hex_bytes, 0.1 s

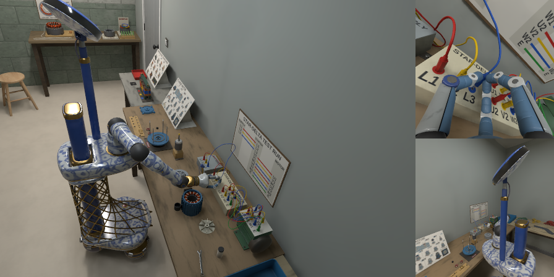R 212 1203 1215, 92 17 35, 38 -19 -91, 5, tips 0 -12 145, 7 7 143, -5 7 143. Base. Camera 1302, 7 59 80, 99 -11 0

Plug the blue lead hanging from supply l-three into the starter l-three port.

7F8802805800800800FFF80080080081080C808800800800800800800
